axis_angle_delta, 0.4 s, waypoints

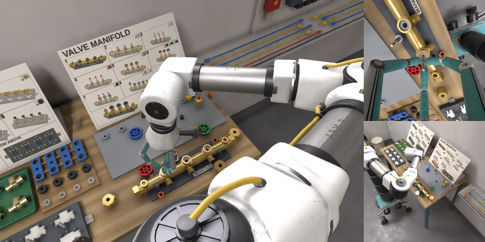R 336 -247 105, 1 9 -100, -63 78 6, 12, tips 0 -13 199, 8 5 199, -13 7 200. Base. Camera 10 -193 769, 55 -20 -81, -38 -92 -3

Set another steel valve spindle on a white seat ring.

position: 3.1 2.1 5.1; rotation: -0.16 -0.09 -0.98 5.0; gripper: 2.0; thumb: 0.0 -0.2 0.0; index: 0.6 0.4 0.0; middle: -0.2 0.1 0.0
base: 0.0 0.0 0.0
